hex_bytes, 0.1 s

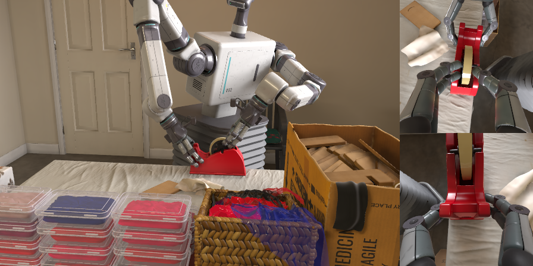R -3 454 1252, 62 78 -3, -5 0 -100, 61, tips 0 -40 145, 12 38 146, -12 38 146. L 101 389 1243, -58 81 5, 1 -5 100, 20, tips 0 20 145, 12 -17 146, -12 -18 147. Camera 504, 0 28 96, 100 -1 0

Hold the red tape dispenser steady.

800800800800800800A22800800800800800800800800800800800800800800800C218007F47FE8008008008007F1801
